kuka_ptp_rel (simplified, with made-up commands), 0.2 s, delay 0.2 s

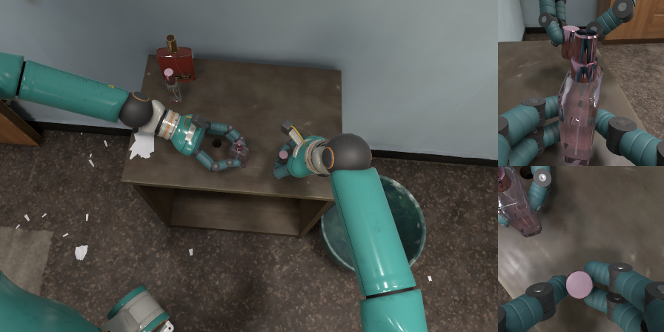R joints 96 21 -59 65 74 -65 50, 570 136 63, 2 46 -89, 99 11 8, 9, tips 0 -17 144, 12 11 146, -12 9 146. L joints 41 74 -46 100 1 19 140, 502 213 36, 51 -78 -37, -84 -55 0, 16, tips 0 17 144, 12 -16 145, -12 -17 145. Torso joints 276. Camera 296 -32 789, 26 26 -93, 76 -65 3

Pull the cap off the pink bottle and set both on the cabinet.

R: PTP_REL {A1 -0.84, A2 -0.81, A3 -0.17, A4 -1.75, A5 -0.28, A6 1.11, A7 -1.36}
R: GRIP(0.0)
L: GRIP(11.9)
L: SET_thumb({thumb_x 0.0, thumb_y 25.2, thumb_z 12.0})
L: SET_index({index_x 0.0, index_y -23.0, index_z 10.0})
L: SET_middle({middle_x 0.0, middle_y -20.0, middle_z 8.0})
